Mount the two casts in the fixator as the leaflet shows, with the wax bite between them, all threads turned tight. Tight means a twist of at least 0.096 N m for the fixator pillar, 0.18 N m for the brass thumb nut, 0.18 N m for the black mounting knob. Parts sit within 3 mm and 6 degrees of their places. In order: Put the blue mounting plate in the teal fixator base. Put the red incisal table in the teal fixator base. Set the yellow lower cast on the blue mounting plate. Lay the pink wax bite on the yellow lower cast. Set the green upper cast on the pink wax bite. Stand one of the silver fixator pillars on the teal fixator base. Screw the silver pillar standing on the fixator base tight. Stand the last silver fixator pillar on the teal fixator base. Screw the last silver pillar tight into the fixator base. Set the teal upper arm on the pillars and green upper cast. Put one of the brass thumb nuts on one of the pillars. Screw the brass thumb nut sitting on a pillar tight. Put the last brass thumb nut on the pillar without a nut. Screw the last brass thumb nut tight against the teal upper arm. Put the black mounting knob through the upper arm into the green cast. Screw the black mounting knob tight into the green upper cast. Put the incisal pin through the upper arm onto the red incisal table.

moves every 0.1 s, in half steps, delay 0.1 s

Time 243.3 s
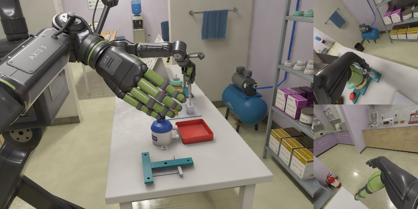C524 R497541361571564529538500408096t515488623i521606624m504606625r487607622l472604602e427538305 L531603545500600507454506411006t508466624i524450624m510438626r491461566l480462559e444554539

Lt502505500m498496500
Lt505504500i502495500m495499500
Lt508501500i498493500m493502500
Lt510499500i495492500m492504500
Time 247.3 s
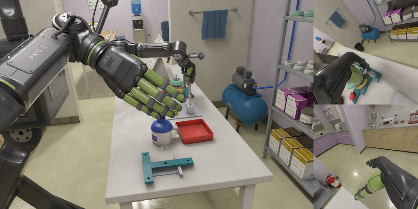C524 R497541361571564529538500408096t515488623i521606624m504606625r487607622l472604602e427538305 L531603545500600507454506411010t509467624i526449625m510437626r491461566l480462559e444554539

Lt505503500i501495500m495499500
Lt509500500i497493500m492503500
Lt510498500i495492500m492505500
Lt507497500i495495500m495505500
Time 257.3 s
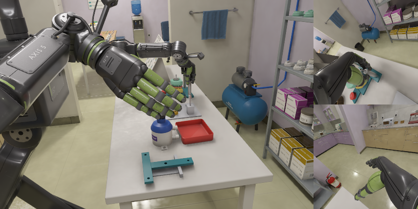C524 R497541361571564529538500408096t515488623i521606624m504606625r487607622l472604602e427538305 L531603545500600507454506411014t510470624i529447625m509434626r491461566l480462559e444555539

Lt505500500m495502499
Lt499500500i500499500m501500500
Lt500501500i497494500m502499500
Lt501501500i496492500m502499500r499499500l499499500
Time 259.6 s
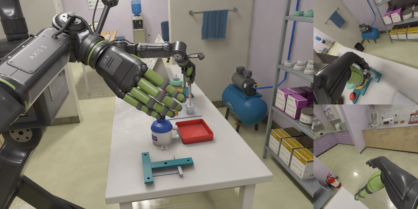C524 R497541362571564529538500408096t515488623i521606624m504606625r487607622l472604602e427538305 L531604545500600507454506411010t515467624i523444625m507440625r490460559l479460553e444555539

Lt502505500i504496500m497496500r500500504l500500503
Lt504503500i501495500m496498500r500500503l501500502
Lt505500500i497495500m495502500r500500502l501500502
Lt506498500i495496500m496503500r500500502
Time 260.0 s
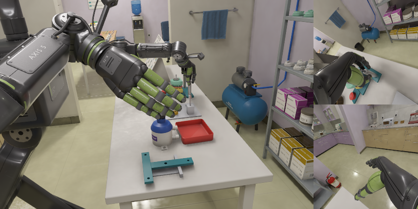C524 R497541361571564529538500408096t515488623i521606624m504606625r487607622l472604602e427538305 L531603545500600507454506411018t518471624i526440625m502437625r490460564l479461557e444555539

Lt504497500i496499500m498504500l500500502
Lt500492499i497504499m501506499r500500501
Lt496487497i497510498m504509497r500500501
Lt494485496i498512498m504510497
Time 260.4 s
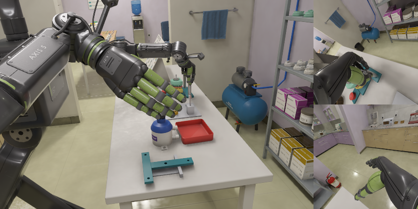C524 R497541361571564529538500408096t515488623i521606624m504606625r487607622l472604602e427538305 L531604545500600507454506411009t521465623i520439624m500443625r490460566l479461559e444555538

Lt492491497i499512497m503506498r500500501
Lt492491497
Lt492490496i501511496m503506497l500500501
Lt492489496i502511497
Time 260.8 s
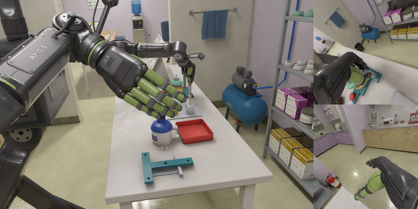C524 R497541362571564529538500408096t515488623i521606624m504606625r487607622l472604602e427538305 L531603545500600507454506411007t519465624i519442625m503443625r490460567l479461559e444555538

Lt492488496i502511497m503506497
Lt492487496i501512497m503506497
Lt492486495m503506496r500500501
Li500512496
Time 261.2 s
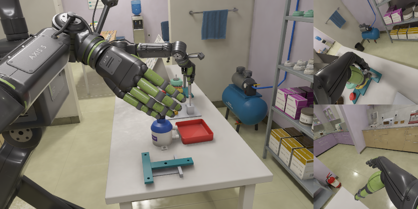C524 R497541362571564529538500408096t515488623i521606624m504606625r487607622l472604602e427538305 L531603545500600507455506411008t519466624i523444626m507441626r490460567l479461560e444555539

Lt492484494m501507496
Lt492502500i503501500m501498500
Lt494506500i505497501m500495500
Li505495501m498496500
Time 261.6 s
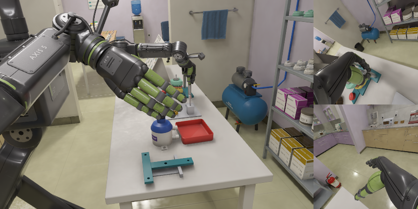C524 R497541361571564529538500408096t515488623i521606624m504606625r487607622l472604602e427538305 L531603545500600507454506411008t514466624i525449625m511437626r490460568l479461560e444555538

Lt501504500i502495501m496498500
Lt507501500i497493500m493502500
Lt510499500i494492500m491505500
Lt509498500i494493500m493505500
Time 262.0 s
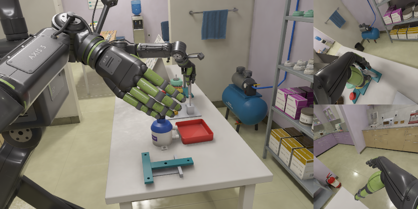C524 R497541361571564529538500408096t515488623i521606624m504606625r487607622l472604602e427538305 L531604545500600507454506411017t516471624i526442625m504436626r490460568l479461560e444555539

Lt504494499i495499499m497506499
Lt498488497i496507498m502508497
Lt495484496i497512497m504511496
Lt492490498i499512497m504507498
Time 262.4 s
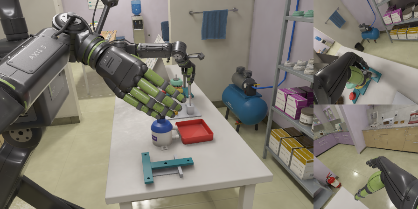C524 R497541361571564529538500408096t515488623i521606624m504606625r487607622l472604602e427538305 L531604545500600507454506411008t520464623i520440624m501443624r490460568l479461560e444555538

hold
Lt493490497i501511497
Lt493489496m502506497
hold
Lt492488495i500512496m503505496
hold
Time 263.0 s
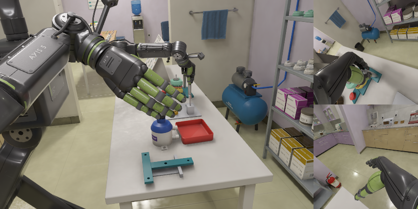C524 R497541361571564529538500408096t515488623i521606624m504606625r487607622l472604602e427538305 L531603545500600507454506411007t519465624i520442625m504443625r490460568l479461560e444555539

Li500512496
Lt492487495m501507497
Lt496487496i500508498
Lt496494498i502504499m500503499
Lt495504500i504500500m499497500
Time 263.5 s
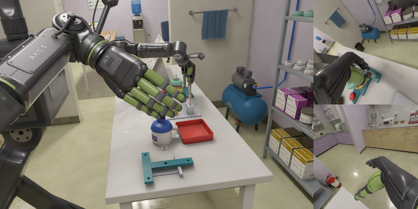C524 R497541362571564529538500408096t515488623i521606624m504606625r487607622l472604602e427538305 L531603545500600507455506411008t519465624i522444626m507441625r490460568l479461560e444555538

Lt495507500i505498500m499495500
Lm499496500
Lt499503500i501498500m499498500
Lt501501500i500498500
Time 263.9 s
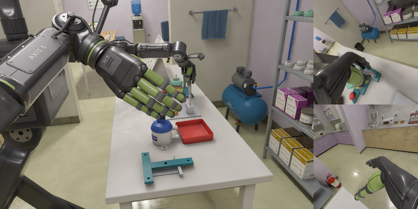C524 R497541361571564529538500408096t515488623i521606624m504606625r487607622l472604602e427538305 L531604545500600507454506411018t515472624i528442626m505436625r490460568l479461560e444555538

Lm499500500
Lt499500500m501500500
Lt499501501i498494500m501499500r500500499
Lt500501501m501498500l500500499
Lt500497500i497502500m501504500r500499498
L498498504t500494500i498506500r500499499
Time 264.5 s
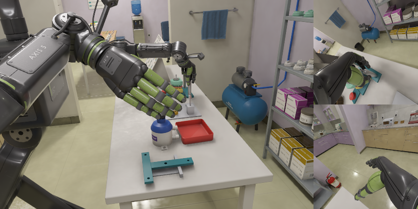C524 R497541361571564529538500408096t515488623i521606624m504606625r487607622l472604602e427538305 L531604545500600507454506411022t515472624i526436626m506435625r490460567l479461560e444555538

L498498507t500494500i499506500m500505500
L498498507t500495500i499506500m500505500
Lt500500499i500506500m500505500
Li500506500m500506500
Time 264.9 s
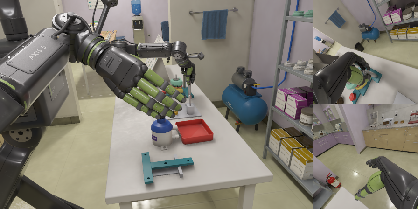C524 R497541361571564529538500408096t515488623i521606624m504606625r487607622l472604602e427538305 L531603546500600507454506411013t515469625i524443626m506440626r490460566l478461559e444555539

Lt500492498i499503499m500502499
Lt501483496i498504497m499503497r500500497l501500498
Lt502477493i498506496m499506496
Lt501487496i499504498m500504498r500500499l500500499
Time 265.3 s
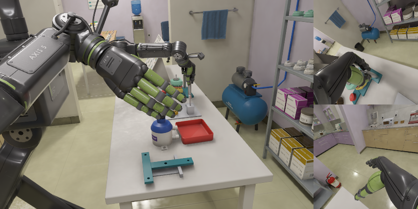C524 R497541361571564529538500408096t515488623i521606624m504606625r487607622l472604602e427538305 L531604546500600507454506411011t515470625i524446626m506443625r490460565l479461559e444555539

Lt500500499i500502501m501502501r500500502l500500501
Lt500505500i500499501m501499501
Lt500506500i500497500m500497500l500500501
Lt500507500i500489500m500491499l500500501
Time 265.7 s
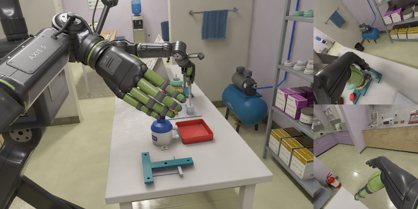C524 R497541361571564529538500408096t515488623i521606624m504606625r487607622l472604602e427538305 L531603546500600507454506411013t515471624i524445627m507442626r490460565l479461559e444555539

Lt500504500i500488499
Lt500499500i500493499m500496500
Lt500495500
Li500501500
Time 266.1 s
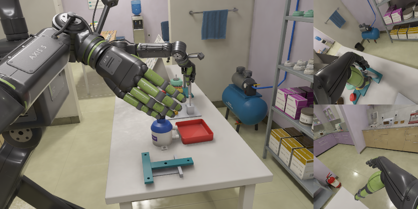C524 R497541362571564529538500408096t515488623i521606624m504606625r487607622l472604602e427538305 L531604546500600507454506411027t515476624i524434625m507434625r490460566l479461559e444555539

hold
L497498500
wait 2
L497498500t500495500i500505500m500506500
L496498498
